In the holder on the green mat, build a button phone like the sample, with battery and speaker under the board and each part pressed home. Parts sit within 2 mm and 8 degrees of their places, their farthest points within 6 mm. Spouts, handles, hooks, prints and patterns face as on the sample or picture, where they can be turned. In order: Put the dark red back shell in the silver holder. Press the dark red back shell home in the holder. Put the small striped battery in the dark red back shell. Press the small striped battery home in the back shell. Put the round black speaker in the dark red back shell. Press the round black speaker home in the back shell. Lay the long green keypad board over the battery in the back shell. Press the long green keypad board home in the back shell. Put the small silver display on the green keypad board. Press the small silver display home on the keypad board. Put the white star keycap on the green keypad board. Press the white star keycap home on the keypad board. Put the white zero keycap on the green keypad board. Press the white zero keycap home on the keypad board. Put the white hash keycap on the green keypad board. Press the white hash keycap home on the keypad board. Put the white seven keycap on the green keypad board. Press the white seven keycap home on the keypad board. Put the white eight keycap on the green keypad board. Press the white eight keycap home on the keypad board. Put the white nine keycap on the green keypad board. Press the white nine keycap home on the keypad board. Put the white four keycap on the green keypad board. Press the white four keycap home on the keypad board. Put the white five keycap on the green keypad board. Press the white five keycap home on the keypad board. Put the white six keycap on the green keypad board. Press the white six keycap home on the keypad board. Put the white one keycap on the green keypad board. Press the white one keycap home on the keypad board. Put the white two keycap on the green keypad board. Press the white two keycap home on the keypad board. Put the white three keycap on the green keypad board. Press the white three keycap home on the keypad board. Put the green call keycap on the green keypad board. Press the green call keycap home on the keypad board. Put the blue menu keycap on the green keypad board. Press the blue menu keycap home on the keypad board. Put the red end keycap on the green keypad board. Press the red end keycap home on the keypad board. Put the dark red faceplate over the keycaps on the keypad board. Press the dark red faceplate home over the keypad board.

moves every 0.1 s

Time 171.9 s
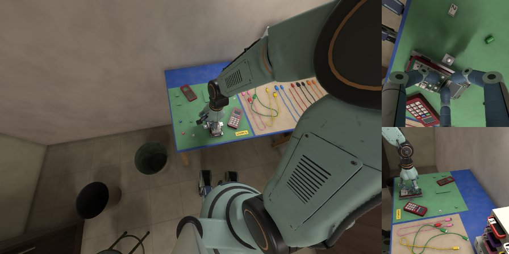C566 R523649324500600499481501598025t500478635i517510633m483510633e542516277

R494489496t500492504m499500500
R485493489t500501499
R469502480500499500500t500505497m501500500
R458509473t500505497
R458513473t500503498
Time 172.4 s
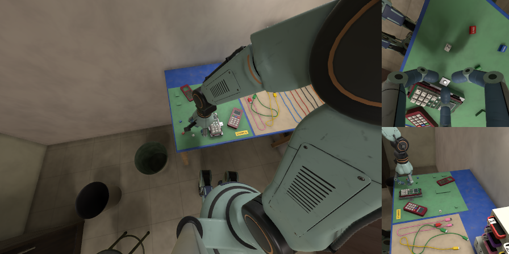C566 R509649314501600500480500598025t500479634i518510633m483510633e538514274

R467513478
R480512486
R490508493
R496504497500499500500
hold
